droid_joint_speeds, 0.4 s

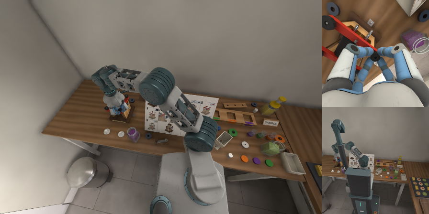R joints -16 -57 41 71 0 68 -103, 364 503 158, 0 1 -100, -100 8 0, 19, tips 0 -20 157, 20 0 156, 0 18 157, -19 0 157. Torso joints 586. Base. Head 10 55. Camera 11 176 767, 56 10 -82, 17 -98 0

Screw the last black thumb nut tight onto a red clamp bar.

[-0.03, 0.04, -0.02, 0.02, 0.02, 0.00, 2.04, 0.98, 0.000, 0.000, 0.000, 0.000, 0.000, 0.000, 0.000, 0.000, 0.000, 0.000, 0.000, 0.000, -0.001, 0.000, 0.000, 0.000, 0.00, 0.00]
